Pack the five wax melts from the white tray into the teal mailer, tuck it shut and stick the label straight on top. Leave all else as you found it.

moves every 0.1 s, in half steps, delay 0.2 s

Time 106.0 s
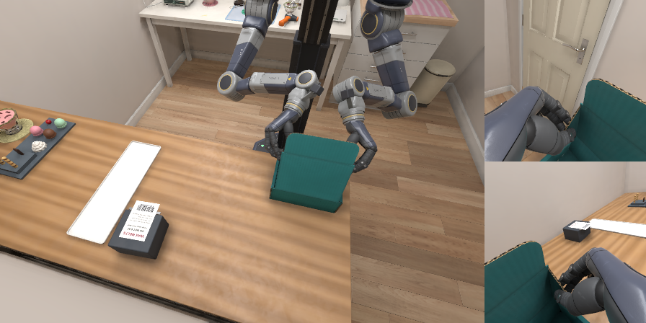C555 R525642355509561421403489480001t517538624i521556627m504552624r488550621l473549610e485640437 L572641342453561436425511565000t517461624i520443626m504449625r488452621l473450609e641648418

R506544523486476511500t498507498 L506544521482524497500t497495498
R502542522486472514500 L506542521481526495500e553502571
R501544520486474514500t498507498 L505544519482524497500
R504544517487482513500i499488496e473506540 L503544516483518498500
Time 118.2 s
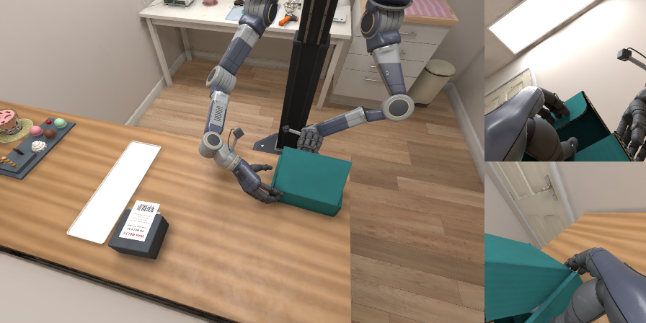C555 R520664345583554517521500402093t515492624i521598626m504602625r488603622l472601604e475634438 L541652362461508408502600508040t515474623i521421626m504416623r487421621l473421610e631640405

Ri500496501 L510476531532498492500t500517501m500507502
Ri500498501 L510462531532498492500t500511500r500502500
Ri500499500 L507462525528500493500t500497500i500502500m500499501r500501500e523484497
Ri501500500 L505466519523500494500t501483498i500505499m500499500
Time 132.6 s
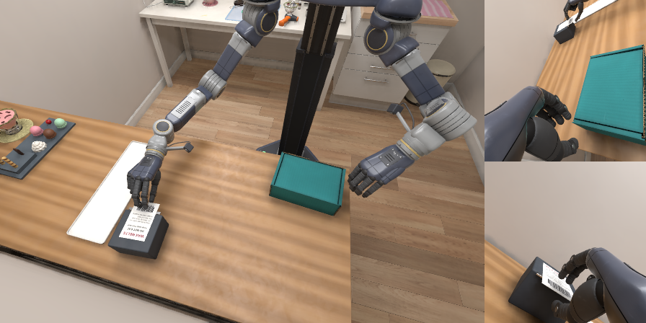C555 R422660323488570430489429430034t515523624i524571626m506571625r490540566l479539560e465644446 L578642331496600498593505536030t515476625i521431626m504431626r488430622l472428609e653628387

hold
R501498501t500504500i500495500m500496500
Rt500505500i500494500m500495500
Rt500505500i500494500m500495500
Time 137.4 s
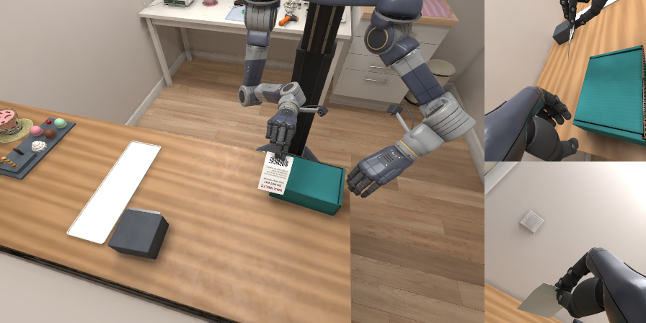C555 R528629345474556421481417448000t514539623i523548625m506552623r490543556l478542551e505663454 L575643330497600498595504532030t515476625i521431626m504431626r488430622l472428609e651627385

R594508523496504501500 L412518498500530497500e443478452
R579524524496504501500 L414518500500530497500
R556542524 L422514500500526497500
R529558522 L439510500500520497500
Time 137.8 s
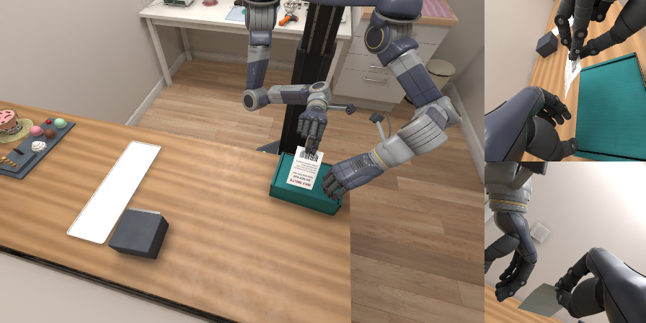C555 R548631350471553420480415451000t514539623i523548625m506552623r490543556l478542551e510661446 L557647329499600500599501511030t515476625i521431626m504431626r488430622l472428609e639623375

R508564520 L463506502500514500500
R504558518 L484500504
R505548517m500496498 L497498503
R504540516
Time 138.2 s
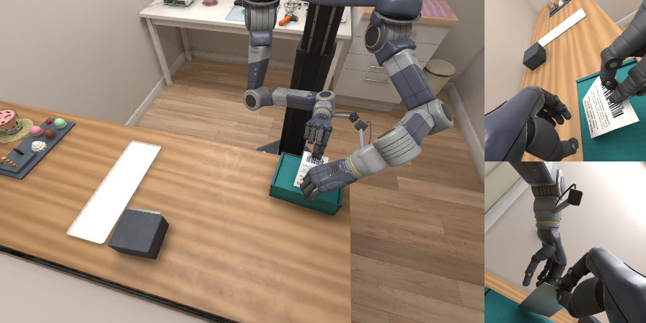C555 R552644354471553420480415451000t514539623i523548625m506552623r490543556l478542551e510663451 L548649329500600500600500500030t515476625i521431626m504431626r488430622l472428609e631622372

R503534514
R504530513
R503524511
hold
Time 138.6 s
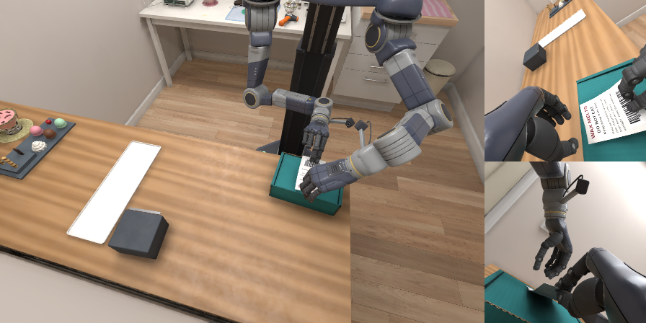C555 R553652357471553420480415451000t514539623i523548625m506552623r490543556l478542551e509664455 L548649329499600500600501500030t515476625i521431626m504431626r488430622l472428609e631622372

hold
hold
hold
hold
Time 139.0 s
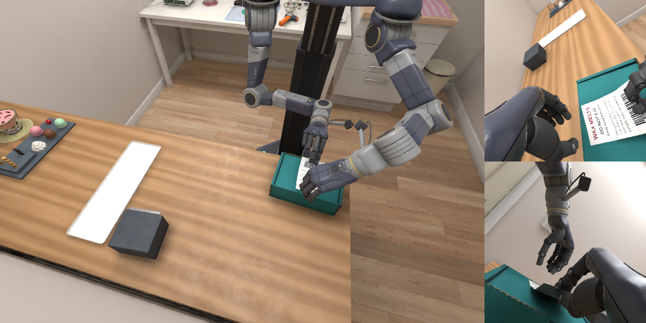C555 R553654357471553420480415451000t514539623i523548625m506552623r490543556l478542551e509665456 L548649329499600500600501500030t515476625i521431626m504431626r488430622l472428609e631622372

R496500501 L497498503
hold
hold
hold
R497478494
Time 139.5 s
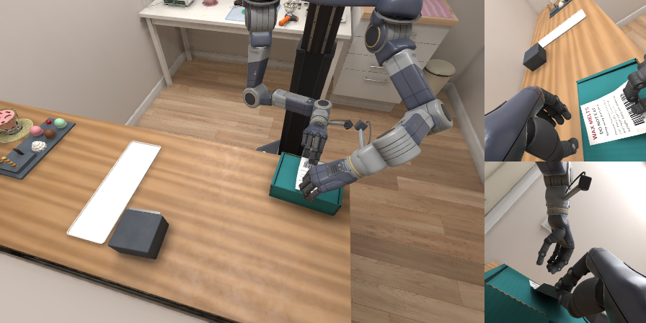C555 R553654357471553420480415451000t514539623i523548625m506552623r490543556l478542551e509665456 L548649329499600500600501500030t515476625i521431626m504431626r488430622l472428609e631622372

R495456489
R493442484
R492440483
R493442484499502496500
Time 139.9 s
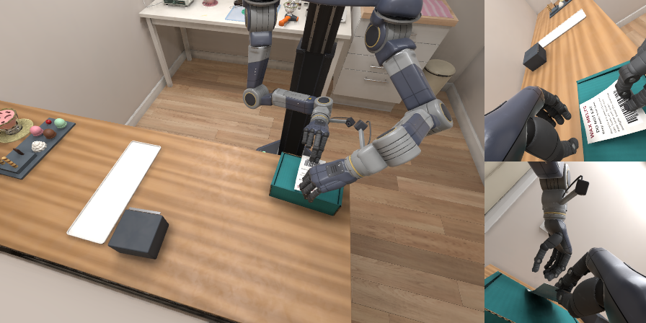C555 R552646355471553420480415451000t514539623i523548625m506552623r490543556l478542551e510664453 L548649329499600500600501500030t515476625i521431626m504431626r488430622l472428609e631622372

R496450490497506494500
R499464499495512489500
R501484504492514483500e512486466
R504516510496510487500
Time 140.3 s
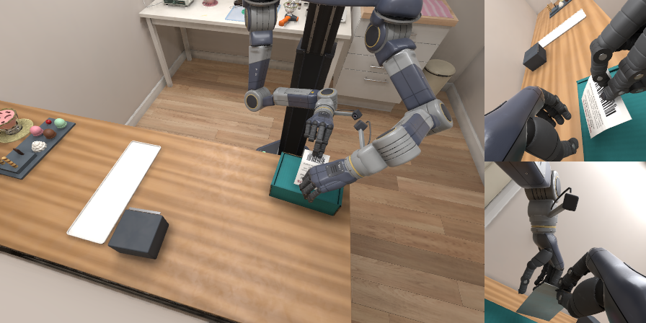C555 R551636352470553421473415454000t514539623i523548625m506552623r490543556l478542551e512661445 L548649329499600500600501500030t515476625i521431626m504431626r488430622l472428609e631622372

R504544516499504496500
R504554518
R503550517
R504542516
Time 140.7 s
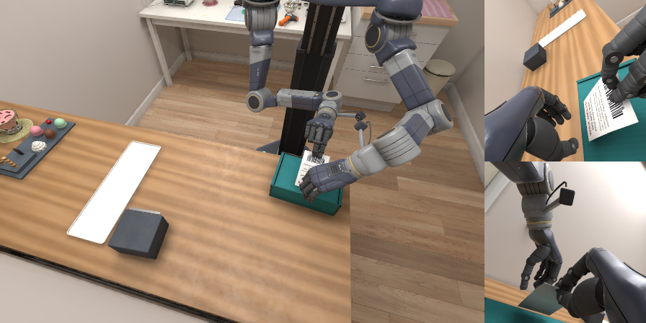C555 R552643354469553421467416457000t514539623i523548625m506552623r490543556l478542551e512662446 L548649329499600500600501500030t515476625i521431626m504431626r488430622l472428609e631622372

R504536513
R504532513 L499500501
R501526513
R501516510
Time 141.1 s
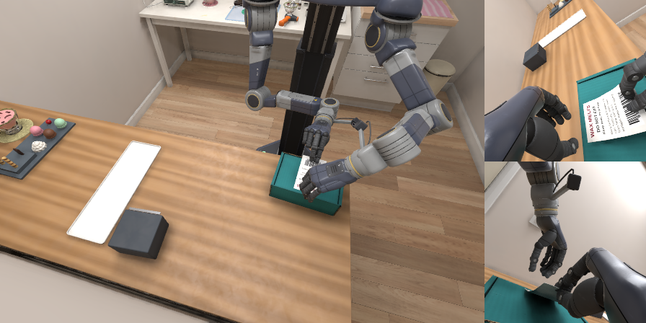C555 R553652357469553421467416457000t514539623i523548625m506552623r490543556l478542551e511663450 L548649329499600500600501500030t515476625i521431626m504431626r488430622l472428609e631622372

hold
hold
hold
L497506520
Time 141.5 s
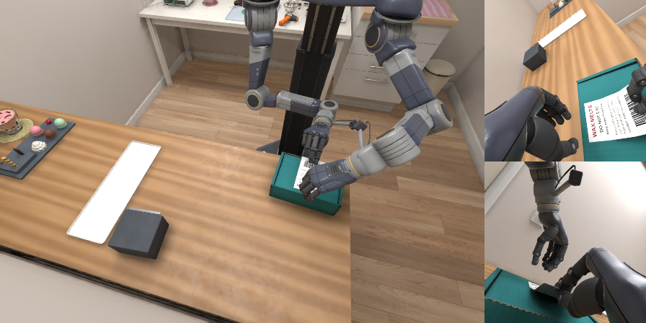C555 R553654358469553421467416457000t514539623i523548625m506552623r490543556l478542551e511663451 L548649329499600500600501500030t515476625i521431626m504431626r488430622l472428609e631622372

L495514538
L495520547
L493526545e512520516
L497528531
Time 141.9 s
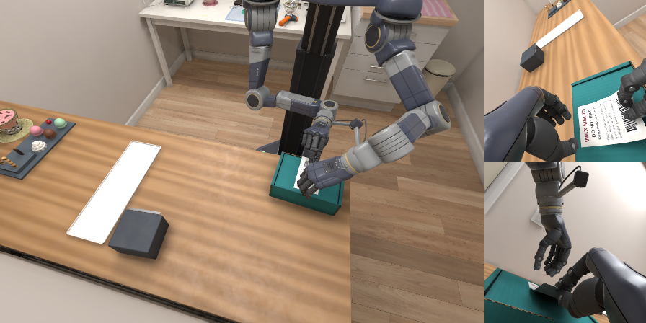C555 R553654358469553421467416457000t514539623i523548625m506552623r490543556l478542551e511663451 L547652335499600500600501500030t515476625i521431626m504431626r488430622l472428609e633626374

L498526516
L498526507
L500522503
L500514503
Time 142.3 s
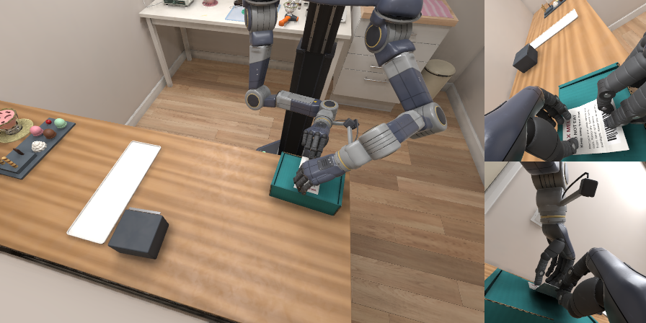C555 R553654358469553421467416457000t514539623i523548625m506552623r490543556l478542551e511663451 L547658339499600500600501500030t515476625i521431626m504431626r488430622l472428609e634629377

R499500501 Lm500499500
Lt501499500
L501512501
Rt502508498i500499500m500497499 Li501499500
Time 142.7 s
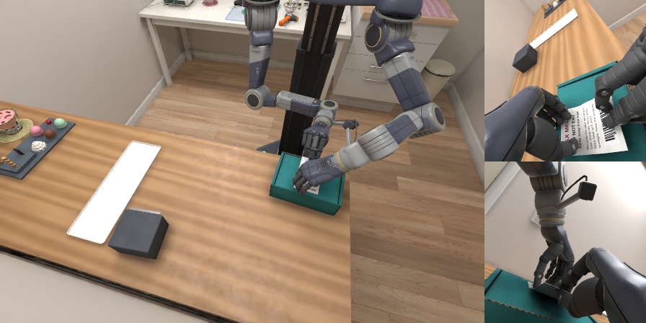C555 R553654358469553421467416457000t514539623i523549625m506552623r490543556l478542551e511663451 L546658339499600500600501500030t515476625i521431626m504431625r488430622l472428609e634629377

Rt501503499m500499499
Rt500499500i500501500m500501500
Rt500497500i500502500m500502500
Rt500496500i501506501m500503500 Lt501499500
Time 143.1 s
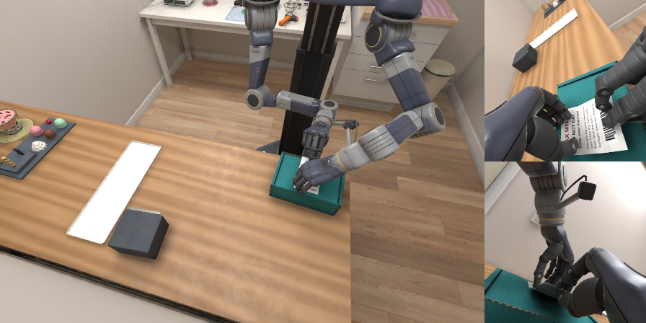C555 R553654358469553421467416457000t514539623i523549625m506553624r490543556l478542551e511663451 L547658339499600500600501500030t515476624i521431625m504431625r488430622l472428609e634629377

Rt500496500i501506501m500505500
Rt501489501i501517502m500509501r500499504l500498504
Rt501488501i500512500m500509501r500499503l500499503
Rt502488501i500512500r500498507l501498506
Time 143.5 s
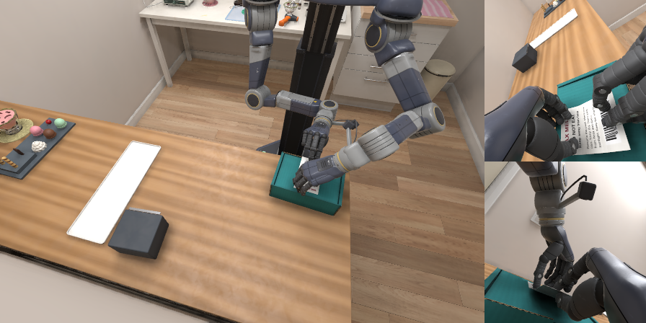C555 R553654358469553421467416457008t513533623i523554627m506558624r490542556l478541551e511663451 L547658339499600500600501500030t515476624i521431625m504431625r488430622l472428609e634629377

Rt503492501i500506499m500503501r500499504 Lt501498500i499500500
Rt503495500l500500503
Rr500500502l500500502 Lm500499501
R501498501503500500500t503499500r500500502
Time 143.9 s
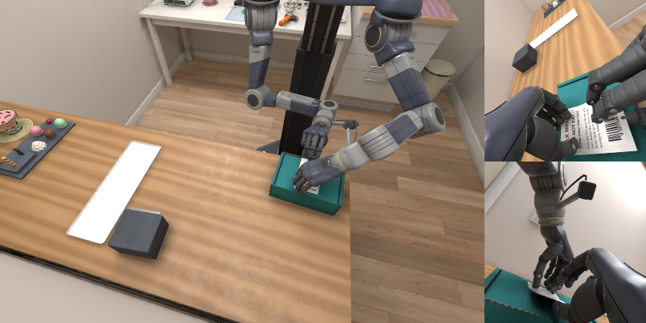C555 R553654358469553421467416457029t514521624i523565626m506565625r490541562l478540557e511663451 L547658339499600500600501500030t515476624i521431625m504431625r488430622l472428609e634629377

R500498497514496497500t503500500r500500502
R497496494527494493500t503501500r500500502l501500501
R496496493531492492500t504502500
R497496491531492492500t501504500 L500512503501498499500
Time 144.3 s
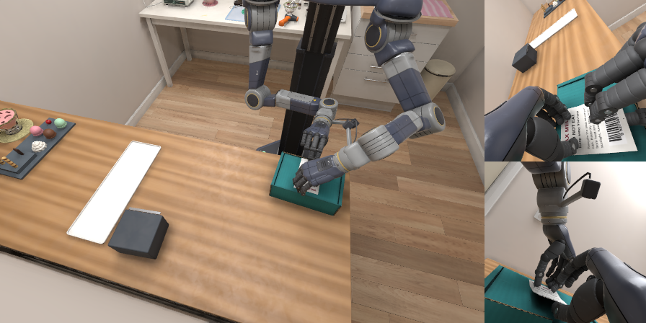C555 R553654357472562426466422447030t515521624i523566626m506565625r490541565l478539558e511663450 L547658339499600500600501500030t515476624i521431625m504431625r488430622l472428609e634629377

R495498491533494494500t499506500l500500501
R496500493533492494500t498506500
R499502496531492492500 Li501499500
R499502499531494492500
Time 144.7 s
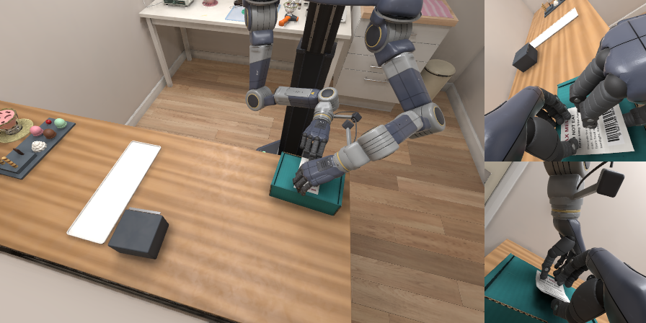C555 R553654356480579442467439428024t516526624i523566626m506565625r490541566l479539559e512662446 L547658339499600500600501501030t515476624i521431625m504431625r488430622l472428609e634629377

R500504500533492494500
R501504504530492493500
R504500513518496496500 Lt502497499m500498501
R505498520 Li499500500
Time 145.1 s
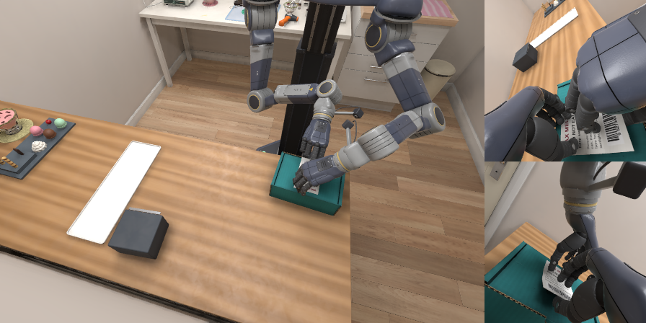C555 R553656356487592462469460414022t515528624i523566626m506565625r490541566l479539560e514659441 L547658339499600500600501501030t515476624i522430625m504431625r488430622l472428609e634629377

R507500524
R508500526 Li499500500m500498502
R509500527 L501510501
R508498531 Lt500500501
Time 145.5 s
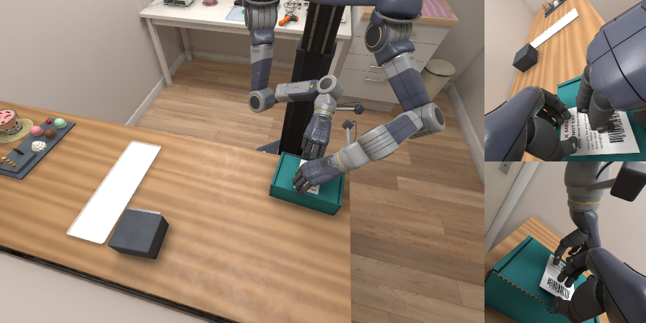C555 R555656361487593465469462413022t515528624i523566626m506565625r490541566l479539560e515659442 L546658339499600500600501501028t516474624i521431625m504431625r488430622l472428609e634630377

R504486538501496499500 Lt500501501
R495472541503492500500 Li500500501
R471468542506482500500 Lm500497502
R447470543508472500500 Lt499503500
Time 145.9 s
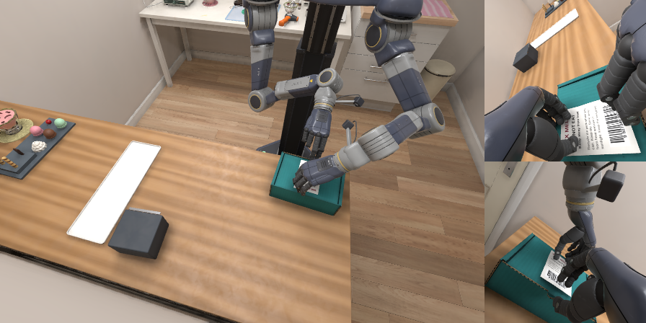C555 R556653369488593465472463412022t515528624i523566626m506565625r490541566l479539560e515661444 L546658339499600500600501501027t516473624i520431625m504431625r488430622l472428609e634630377

R434470544510468499500 Li501500500
R434470544510466499500 Lm500496502
R436470543511466500500 Lt499502501
R437470544511466500500
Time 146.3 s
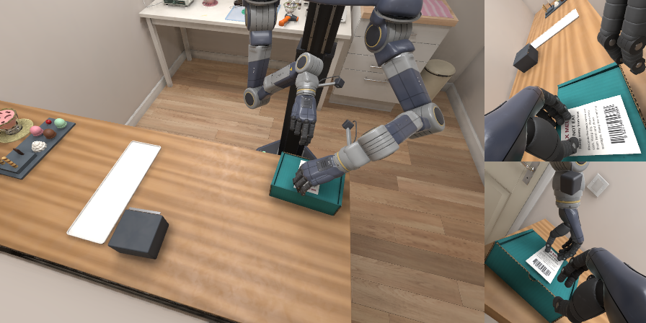C555 R543646378497595470493469405022t515528624i523566626m506565625r490541566l479539560e509664455 L546658339498600500600502501029t516475624i521431626m504432625r488430622l472428609e634630377

R438470543510466499500 Lt498502501
R441472540508468500500 Lm500495502
R451476533507474502500
R466482525506482500500 Lt498503500
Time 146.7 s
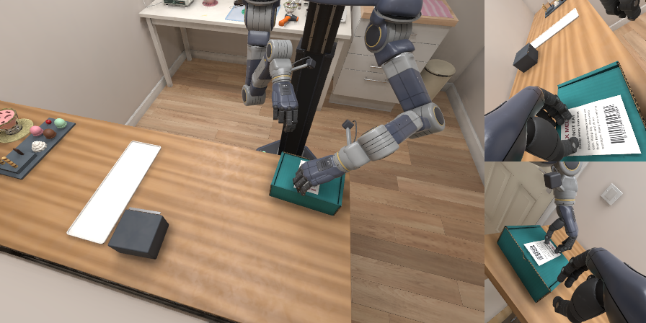C555 R529640388504597476517476404022t515528624i523566626m506565625r490541566l479539560e506664456 L546658339499600500600501501028t516475625i521431626m504432625r488430622l472428609e634630377

R483490514503490500500
hold
Li499500500m500494502
Lt498503500
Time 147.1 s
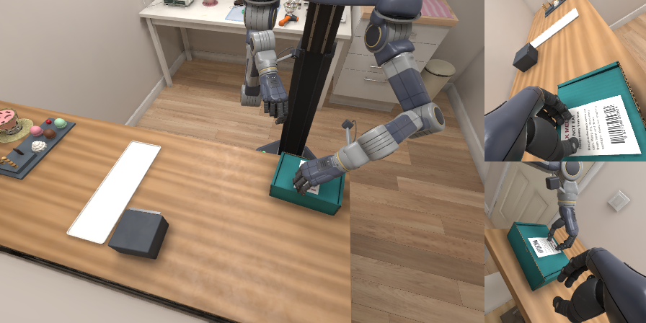C555 R525637391505598479526478406022t515528624i523566626m506565625r490541566l479539560e504663453 L546658339499600500600501501029t515475624i521431626m504432625r488430622l472428609e634630377

Li499499500
hold
R501502499 Lm500494502
hold
R500502500
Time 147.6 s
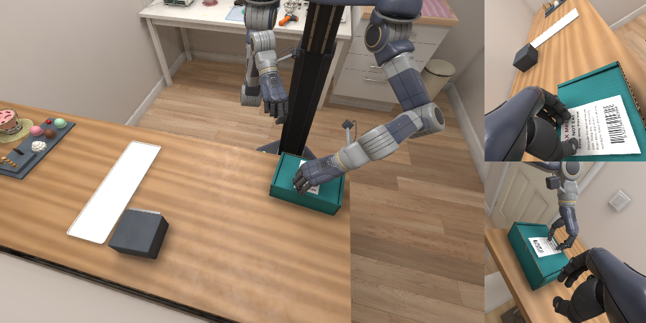C555 R525637391505598479526478406022t515528624i523566626m506565625r490541566l479539560e504663453 L546658339499600500600501501030t515476624i521431625m504431625r488430622l472428609e634630377

Li500499500m500494502
Lm500493502
hold
Rt500491500i500508500m500509500 L501502501i501500500
Rt500483500i500517500m500517500 L501484504
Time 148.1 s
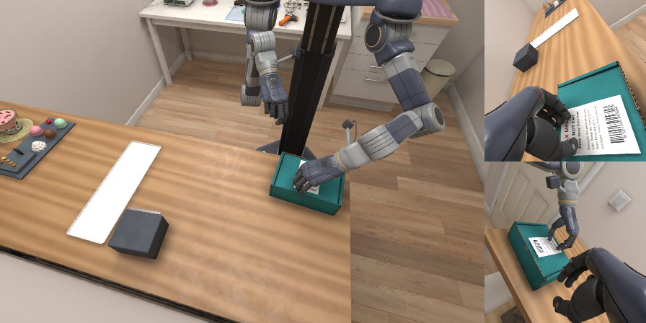C555 R525638391505598479526478406022t515528624i523566626m506565625r490541566l479539560e504663454 L546658339499600500600501501030t515476624i521431625m504431625r488430622l472428609e634630377

Rt500477500i500522500m500523500 L505474517t500500501
L513476540500502500500t501498500m500502500
R501498504500500500500 L518492547m500505499
L512510536m500505498e517512514
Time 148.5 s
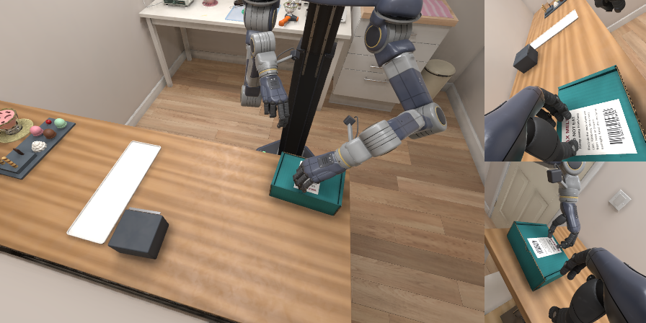C555 R525638390505598479526479406065t515507624i524587626m506587625r490541566l479539560e504663454 L548655343500600500600500500035t514477625i522430625m504425627r488430622l472428609e636629378

L505522520m500503499
L501526507
L500518503m500501500
L500508503
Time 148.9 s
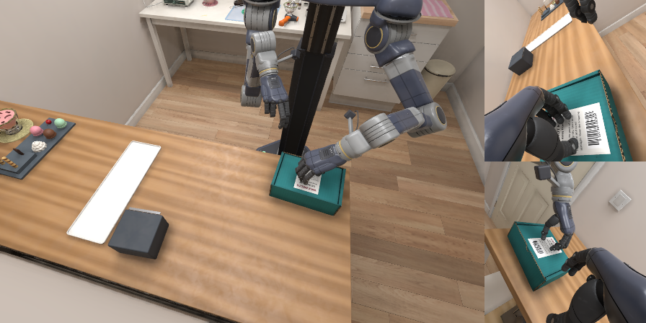C555 R525638390505598479526479406071t515504624i524589626m506589625r490541566l479539560e504663453 L550658348499600500600501500030t515476624i522430625m504430626r488430622l472428609e639633381

L503498503
L504480504t501500500
L507470516
L512478538
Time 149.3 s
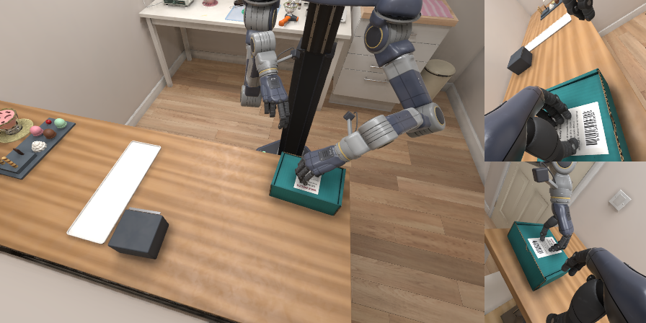C555 R525638390505598479526479406071t515504624i524589626m506589625r490541566l479539560e504663453 L550657348500600500600500500030t515476624i522430625m504431625r488430622l472428609e639632381

L516496546
L512512536
L507522519e508510514
L501526507
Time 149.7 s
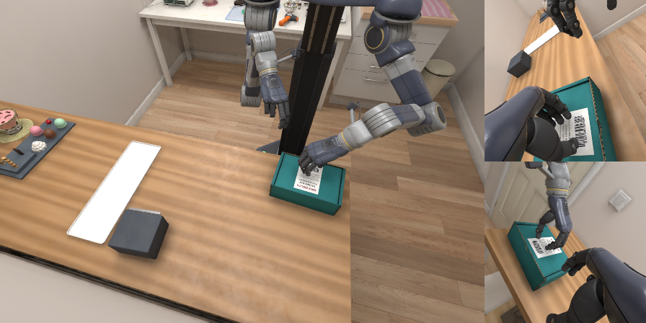C555 R525638391505598479526479406071t515504624i524589626m506589625r490541566l479539560e504663453 L553656356499600500600501500030t515476624i522430625m504431625r488430622l472428609e642635385

L499520501
hold
L501506501i499500500
hold
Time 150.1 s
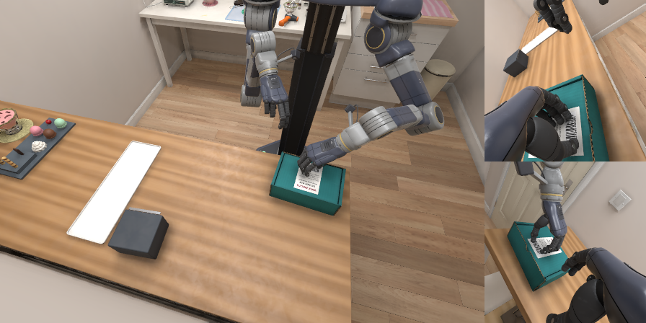C555 R525638391505598479526479406071t515504624i524589626m506589625r490541566l479539560e504663453 L553659356499600500600501500030t515476624i522431625m504431625r488430622l472428609e643636386

Lm500499501
L501494501t500509500i500490500m500489501r500491500l500491500
L501472501t499518500i500481500m500485501r500487500l501488500
L511450503499496501500t500515500i500485500m500483500r500487500
L532440508499488504500t500508500i500494500m500492499l501495500
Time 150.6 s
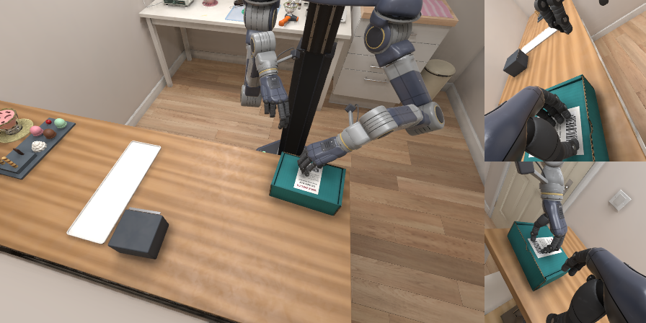C555 R525638390505598479526479406071t515504624i524589626m506589625r490541566l479539560e504663453 L553657356499600500600501500046t515483625i521422626m504422626r488423622l472421610e643635385

L555446514498480507500t500501500m500498499l500496500
L570462515497472508500e553512552
L576476516497470508500m500501500e554522567
L577482517498470510500e545528576
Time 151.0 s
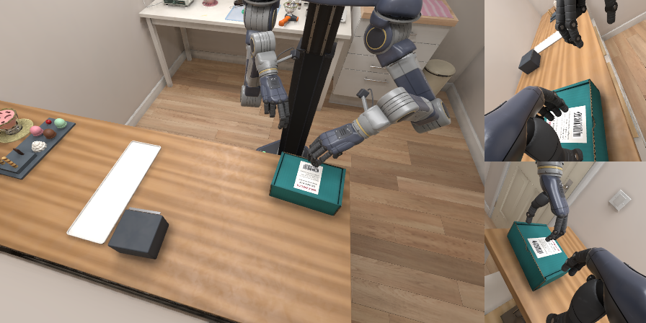C555 R525638391505598479526479406071t515504624i524589626m506589625r490541566l479539560e504663453 L564646358495600498599506515061t515491624i521415626m504415625r488416622l473414609e651635392

L575482517498470510500e537530581
L575480517497470508500e527528583
L575480517497470508500e518526582
L573480516497470508500e511526578
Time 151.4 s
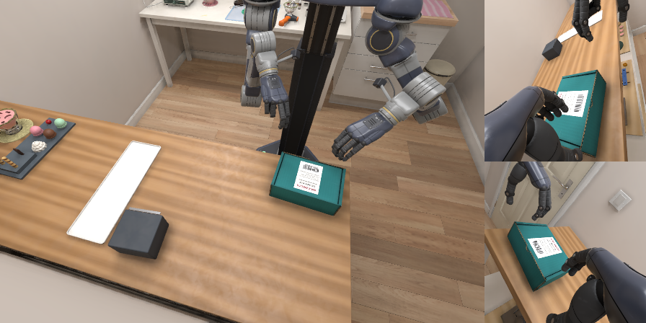C555 R525638390505598479526479406071t515504624i524589626m506589625r490541566l479539560e504663453 L580642362488599493592514537060t515491625i521415626m504415625r488416622l473413609e659642410

L563484514498474507500e504520565
L548488512500480506500e500514550
L530492508499488504500e498508530
L513496504
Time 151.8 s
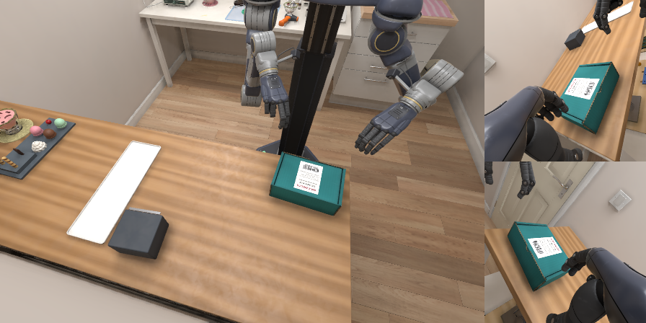C555 R525638391505598479526479406071t515504624i524589626m506589625r490541566l479539560e504663453 L594638364483598489581521554060t515491625i521416626m504415625r488416622l473413609e660647425

hold
hold
hold
hold
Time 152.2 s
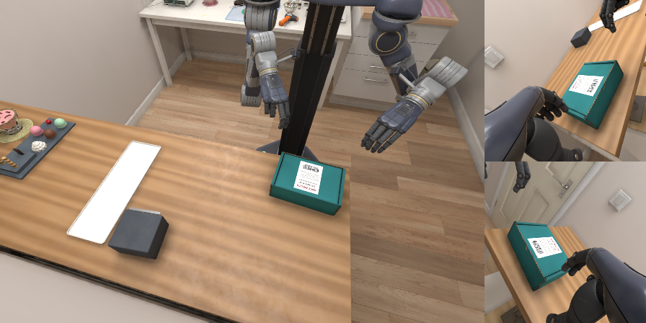C555 R525638390505598479526479406071t515504624i524589626m506589625r490541566l479539560e504663453 L596638365483598488580521556060t515491625i521416626m504415625r488416622l473413609e660647427

hold
hold
hold
hold
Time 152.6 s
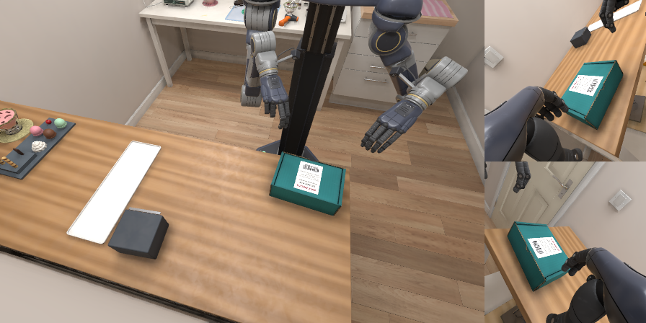C555 R525638390505598479526479406071t515504624i524589626m506589625r490541566l479539560e504663453 L596638365483598488580521556060t515491625i521416626m504415625r488416622l473413609e660647427

hold
hold
hold
hold
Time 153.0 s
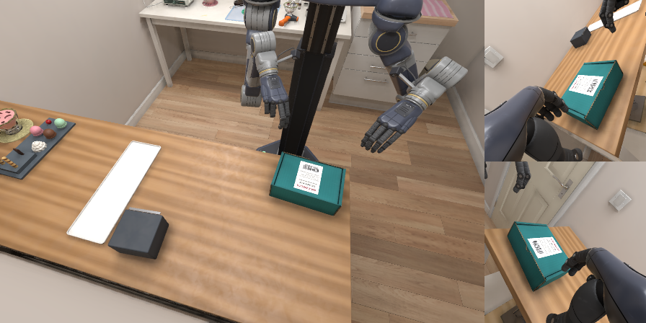C555 R525638390505598479526479406071t515504624i524589626m506589625r490541566l479539560e504663453 L596638365483598488580521556060t515491625i521416626m504415625r488416622l473413609e660647427

done
